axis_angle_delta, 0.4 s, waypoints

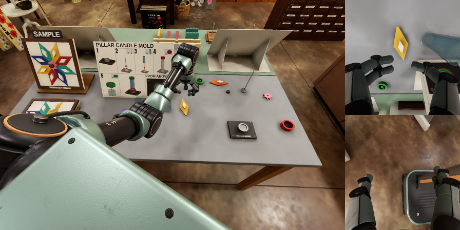R -109 -313 630, -60 16 -78, -2 98 22, 126, tips 0 -75 146, 12 74 147, -12 74 147. L 615 279 956, 2 1 -100, -44 90 0, 33, tips 0 26 130, 12 -25 131, -12 -25 131. Base. Head 32 55. Camera 113 37 1553, 49 30 -82, 53 -85 0

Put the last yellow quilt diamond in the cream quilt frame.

right position: 0.0 0.0 0.0; thumb: 0.0 0.0 0.0; index: 0.0 0.0 0.0; middle: 0.0 0.0 0.0
left position: -0.4 -0.8 -9.6; rotation: -0.07 0.19 -0.98 7.2; gripper: 3.4; thumb: 0.0 0.1 0.0; index: 0.0 0.0 0.0; middle: 0.0 0.0 0.0
base: 0.0 0.0 0.0
